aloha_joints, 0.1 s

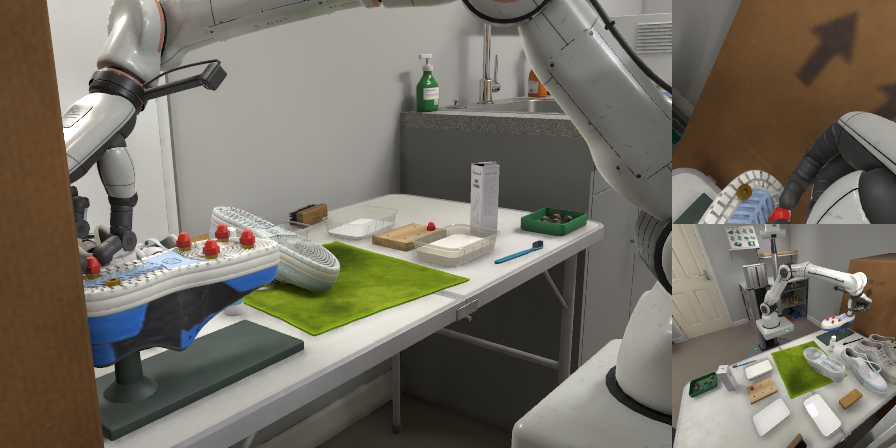R joints -31 31 71 16 82 -104, 549 452 856, -2 2 -100, -18 98 3, 2, tips 25 48 154, 26 82 156, 9 61 98, -14 57 88, -30 57 79. Torso joints 282. Base. Camera -112 767 1072, 66 -71 -24, -74 -67 -3
[-0.533, 0.537, 1.234, 0.273, 1.430, -1.818, 0.02, 0.025, 0.048, 0.154, 0.026, 0.082, 0.156, 0.009, 0.061, 0.098, -0.014, 0.057, 0.088, -0.030, 0.057, 0.079, 0.282, 0.000, 0.000, 0.000]

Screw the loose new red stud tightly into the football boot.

[-0.561, 0.388, 1.452, 0.343, 1.079, -1.435, 0.00, 0.025, 0.051, 0.153, 0.026, 0.079, 0.155, 0.009, 0.062, 0.096, -0.014, 0.058, 0.085, -0.030, 0.058, 0.077, 0.282, 0.000, 0.000, 0.000]
